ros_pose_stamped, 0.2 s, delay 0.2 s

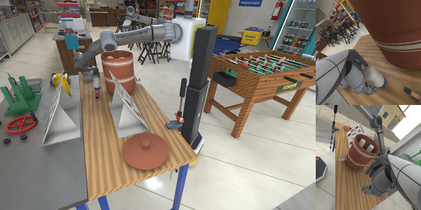R 645 18 1189, 0 0 -100, -27 96 0, 36, tips 14 25 134, 25 77 136, 6 77 136, -11 43 71. L 667 443 894, 0 1 -100, -22 97 1, 40, tips 12 -12 134, 16 -88 135, 7 -47 80, -11 -44 71. Base. Camera -479 1245 1481, 44 -72 -54, -84 -54 4
right_pose: {position: {x: 0.6451, y: 0.0182, z: 1.1890}, orientation: {x: -0.134, y: 0.991, z: 0.000, w: 0.001}}
right_gripper: {position: 0.0357}
right_thumb: {thumb_x: 0.0143, thumb_y: 0.0248, thumb_z: 0.1342}
right_index: {index_x: 0.0253, index_y: 0.0769, index_z: 0.1355}
right_middle: {middle_x: 0.0064, middle_y: 0.0766, middle_z: 0.1355}
right_ring: {ring_x: -0.0107, ring_y: 0.0435, ring_z: 0.0713}
left_pose: {position: {x: 0.6671, y: 0.4434, z: 0.8941}, orientation: {x: -0.112, y: 0.994, z: 0.003, w: 0.001}}
left_gripper: {position: 0.0396}
left_thumb: {thumb_x: 0.0122, thumb_y: -0.0116, thumb_z: 0.1340}
left_index: {index_x: 0.0164, index_y: -0.0882, index_z: 0.1355}
left_middle: {middle_x: 0.0070, middle_y: -0.0466, middle_z: 0.0799}
left_ring: {ring_x: -0.0107, ring_y: -0.0436, ring_z: 0.0709}
base: {forward: 0.0000, left: 0.0000, turn_left: 0.000}

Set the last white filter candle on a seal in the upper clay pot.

right_pose: {position: {x: 0.6452, y: 0.0182, z: 1.1889}, orientation: {x: -0.134, y: 0.991, z: 0.000, w: 0.001}}
right_gripper: {position: 0.0362}
right_thumb: {thumb_x: 0.0146, thumb_y: 0.0249, thumb_z: 0.1343}
right_index: {index_x: 0.0251, index_y: 0.0773, index_z: 0.1350}
right_middle: {middle_x: 0.0065, middle_y: 0.0765, middle_z: 0.1356}
right_ring: {ring_x: -0.0106, ring_y: 0.0435, ring_z: 0.0714}
left_pose: {position: {x: 0.6671, y: 0.4434, z: 0.8942}, orientation: {x: -0.112, y: 0.994, z: 0.003, w: 0.001}}
left_gripper: {position: 0.0330}
left_thumb: {thumb_x: 0.0133, thumb_y: -0.0143, thumb_z: 0.1340}
left_index: {index_x: 0.0164, index_y: -0.0817, index_z: 0.1355}
left_middle: {middle_x: 0.0070, middle_y: -0.0469, middle_z: 0.0793}
left_ring: {ring_x: -0.0107, ring_y: -0.0436, ring_z: 0.0710}
base: {forward: 0.0002, left: 0.0000, turn_left: 0.000}
